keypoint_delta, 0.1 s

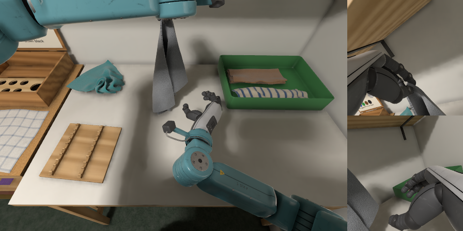R 69 374 351, -28 37 88, 87 -28 40, 52, tips 15 14 124, 21 80 125, 4 80 126. L -26 190 490, -1 84 54, 36 50 -78, 0, tips 15 -42 123, 26 -52 125, 4 -54 124. Base. Head 0 52. Camera 520, 0 78 62, 100 0 0

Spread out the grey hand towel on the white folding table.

R525497524480505479464509493t500500500i500500500m500500500 L500500500t503479491i494514492m501506497 B500500500
